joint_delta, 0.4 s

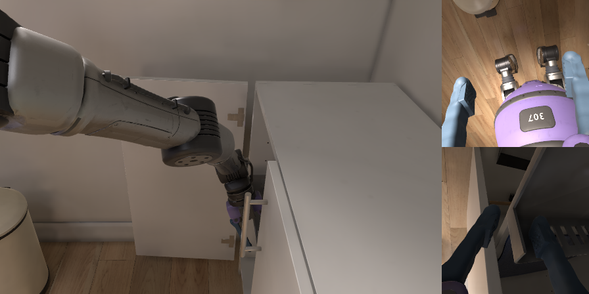R joints 48 37 -102 25 83 -59 -3, 401 -606 35, -30 -35 -89, 11 -94 33, 36. L joints 115 10 -88 83 114 -99 76, 443 -1 618, 0 0 -100, 0 -100 0, 100. Torso joints 131. Camera -254 -461 755, 83 -5 -55, -4 -100 3

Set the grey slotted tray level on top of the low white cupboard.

R499497501494502500496465
